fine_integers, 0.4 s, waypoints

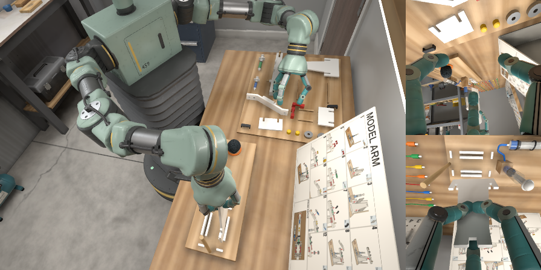R 667 -232 231, 5 2 -100, -3 100 2, 2, tips 0 -8 146, 6 2 144, -11 6 146. L 553 216 146, 24 -53 -81, 79 59 -15, 82, tips 0 49 147, 42 -24 146, -43 -25 147. Base. Camera 839 -348 799, -49 33 -81, 69 71 -13
66695,-23192,23143,-393,30903,376,200,0,-785,14593,614,212,14435,-1098,631,14646,55337,21569,14569,11175,23656,-5397,8218,0,4919,14658,4198,-2435,14644,-4294,-2472,14711,0,0,0

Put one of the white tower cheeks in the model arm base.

66893,-23992,20504,234,30900,273,0,0,243,14033,-786,-188,13635,522,-533,13545,53499,33377,12375,3640,27137,-3536,8188,0,4935,14654,4181,-2408,14617,-4268,-2447,14709,6,-22,-7
